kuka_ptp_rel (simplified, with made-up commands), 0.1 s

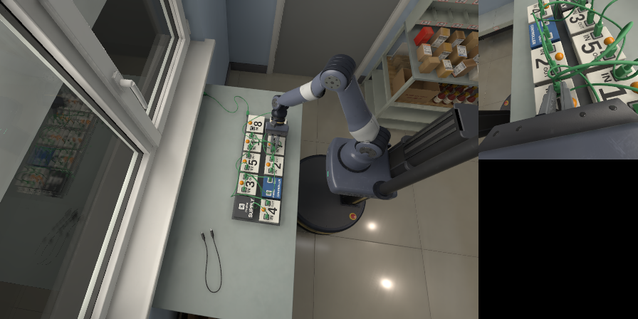R joints 24 50 95 46 65 -145, 455 -14 840, 1 71 -71, 100 0 0, 12. Torso joints 477. Base. Camera 555 520 1935, 5 -38 -93, -99 -13 -1

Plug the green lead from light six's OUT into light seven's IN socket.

GRIP(0.0)
